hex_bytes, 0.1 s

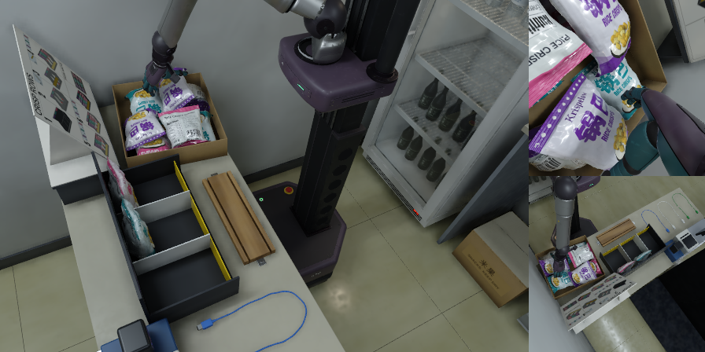R -269 952 1180, 33 77 55, -83 51 -21, 96, tips 15 -27 114, 21 118 117, 4 118 118, -12 118 115, -28 116 94. Base. Camera 1896, 6 77 63, 100 -8 0

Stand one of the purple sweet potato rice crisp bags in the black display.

8427FB8AE8098047EE00080180F80C8007F08118007EF80C800800800800800800800800800
